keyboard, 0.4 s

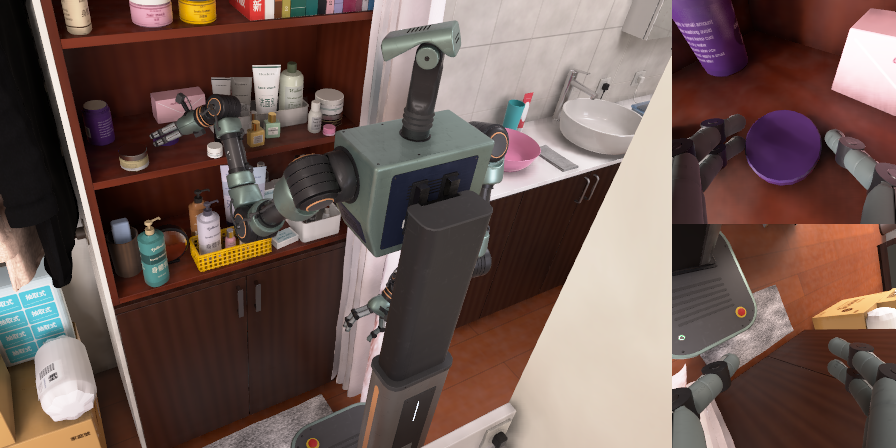R 191 1376 1206, -56 77 -30, -79 -60 -8, 84, tips 0 -51 145, 12 49 147, -12 50 147. L -421 805 1405, -77 57 30, 43 10 90, 75, tips 0 48 145, 12 -43 146, -12 -45 147. Camera 2120, 5 61 79, 100 -8 0

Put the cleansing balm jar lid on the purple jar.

L> x9 thumb 0 4 0 index 0 2 0 middle 0 1 0
